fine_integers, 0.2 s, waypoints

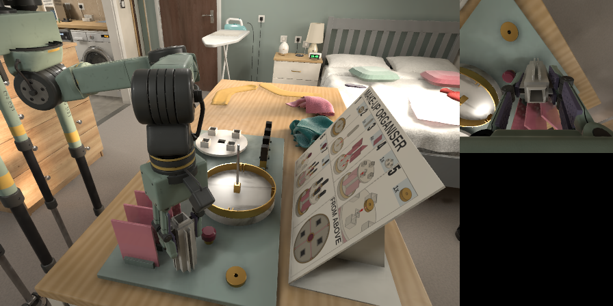R 721 -301 102, 1 -1 -100, -63 -78 1, 43. Base. Camera 860 -587 458, -17 84 -52, 98 21 1
72093,-30070,10184,29501,-10481,215,4330,0,0,0

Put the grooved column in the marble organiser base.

72489,-28783,14485,29725,-9835,219,3381,-3,2,0
